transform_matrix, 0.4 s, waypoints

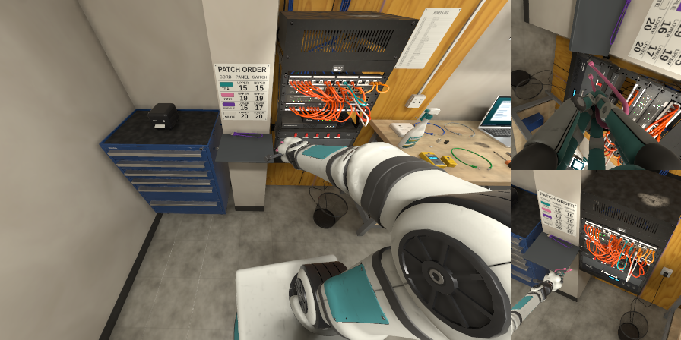R 578 -51 1146, 82 -14 -56, 35 -66 67, 1, tips 0 -9 149, 8 -4 151, 7 6 151, -2 7 150, -7 -2 151. Base. Camera 20 175 1622, 68 -10 -73, -15 -99 0
matrix: 0.459 0.346 0.818 0.578 0.739 -0.660 -0.135 -0.051 0.493 0.667 -0.559 1.146; gripper: 0.001; thumb: 0.000 -0.009 0.149; index: 0.008 -0.004 0.151; middle: 0.007 0.006 0.151; ring: -0.002 0.007 0.150; little: -0.007 -0.002 0.151
base: 0.000 0.000 0.000

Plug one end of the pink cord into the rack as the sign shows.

matrix: 0.497 0.326 0.804 0.560 0.662 -0.741 -0.109 -0.097 0.561 0.587 -0.584 1.156; gripper: 0.028; thumb: 0.000 0.014 0.135; index: -0.023 0.008 0.130; middle: -0.015 -0.020 0.130; ring: 0.015 -0.020 0.131; little: 0.024 0.007 0.131
base: 0.001 0.000 0.000
